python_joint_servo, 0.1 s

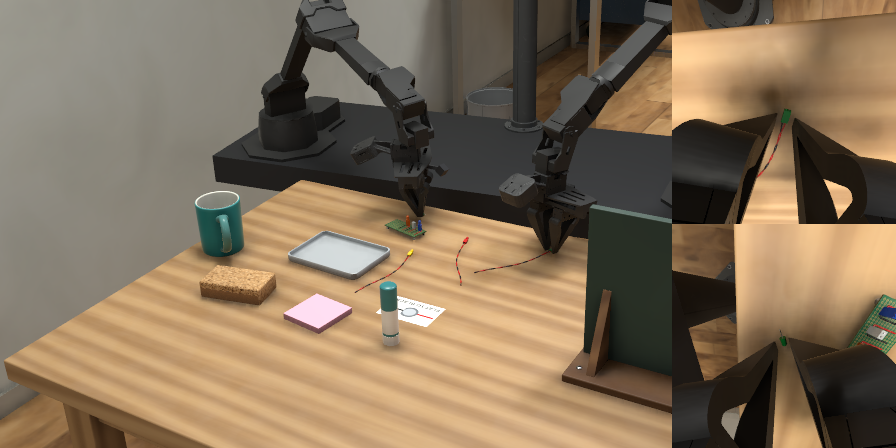R joints 57 40 66 3 74 131, 340 -22 13, -4 2 -100, 96 26 -3, 12. L joints 34 16 108 -1 52 9, 400 247 13, 7 -4 -100, 43 90 0, 16. Camera 1861 679 791, -78 -45 -43, -47 88 -7
right.servo_j([0.994, 0.706, 1.146, 0.049, 1.292, 2.285])
right.gripper.move(0.012)
left.servo_j([0.586, 0.279, 1.879, -0.013, 0.902, 0.152])
left.gripper.move(0.016)

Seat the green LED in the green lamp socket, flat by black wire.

left.servo_j([0.586, 0.279, 1.879, -0.014, 0.901, 0.151])
left.gripper.move(0.010)
